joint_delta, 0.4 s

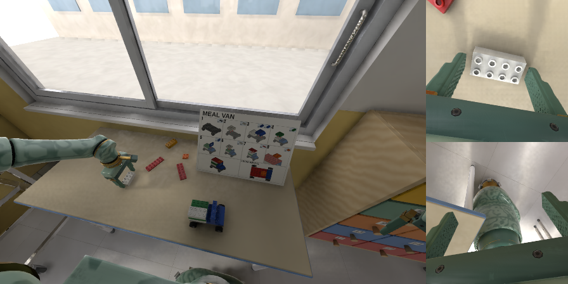R joints 107 97 -107 126 -128 110 -136, 295 -440 202, -16 1 -99, -76 -64 12, 110. L joints 87 71 -118 88 -109 58 -82, 419 479 25, 1 0 -100, -100 -6 -1, 77. Torso joints 297. Base. Camera 161 16 614, 68 14 -72, 20 -98 0

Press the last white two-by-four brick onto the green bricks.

L491496501494503489503500 B500500500
